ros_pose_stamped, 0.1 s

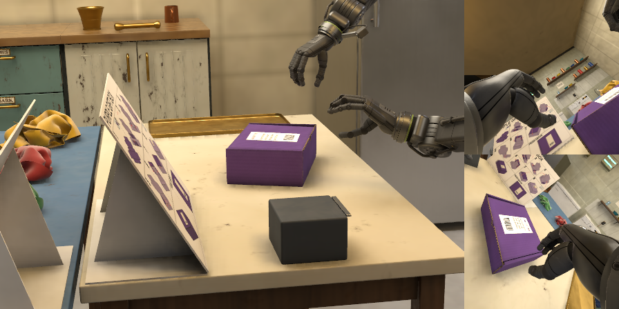R 474 -140 180, 11 9 -99, 74 66 14, 31, tips 13 17 105, 17 61 105, 3 61 105, -11 61 102, -23 63 92. L 375 130 144, 93 0 -38, -38 0 -93, 44, tips 13 -11 105, 18 -68 105, 4 -68 105, -10 -68 102, -23 -69 92. Base. Camera 214 1699 497, 23 -94 -26, -97 -23 -3
right_pose: {position: {x: 0.4744, y: -0.1396, z: 0.1802}, orientation: {x: 0.409, y: 0.910, z: 0.064, w: 0.031}}
right_gripper: {position: 0.0314}
right_thumb: {thumb_x: 0.0129, thumb_y: 0.0171, thumb_z: 0.1049}
right_index: {index_x: 0.0172, index_y: 0.0612, index_z: 0.1051}
right_middle: {middle_x: 0.0035, middle_y: 0.0610, middle_z: 0.1053}
right_ring: {ring_x: -0.0105, ring_y: 0.0615, ring_z: 0.1024}
right_little: {little_x: -0.0233, little_y: 0.0634, little_z: 0.0919}
left_pose: {position: {x: 0.3754, y: 0.1297, z: 0.1438}, orientation: {x: -0.586, y: 0.588, z: -0.394, w: 0.395}}
left_gripper: {position: 0.0439}
left_thumb: {thumb_x: 0.0126, thumb_y: -0.0111, thumb_z: 0.1045}
left_index: {index_x: 0.0177, index_y: -0.0677, index_z: 0.1055}
left_middle: {middle_x: 0.0035, middle_y: -0.0675, middle_z: 0.1054}
left_ring: {ring_x: -0.0101, ring_y: -0.0684, ring_z: 0.1017}
left_little: {little_x: -0.0231, little_y: -0.0694, little_z: 0.0920}
base: {forward: 0.0000, left: 0.0000, turn_left: 0.000}

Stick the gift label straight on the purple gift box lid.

finished: true
